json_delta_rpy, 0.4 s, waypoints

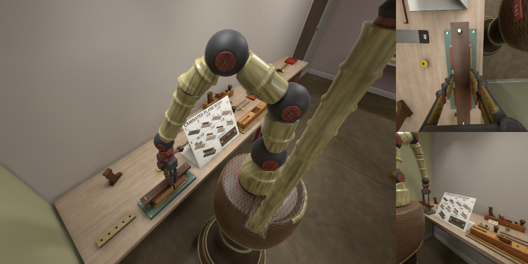R 414 146 106, 0 0 -100, -98 21 0, 39. Base. Camera 50 516 914, 36 -63 -69, -86 -51 2

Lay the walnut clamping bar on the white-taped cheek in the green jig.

{"arm": {"position": {"x": -0.1, "y": 0.2, "z": 0.4}, "rotation": {"roll": 0.0, "pitch": 0.1, "yaw": 0.0}, "grip": 0.39}}
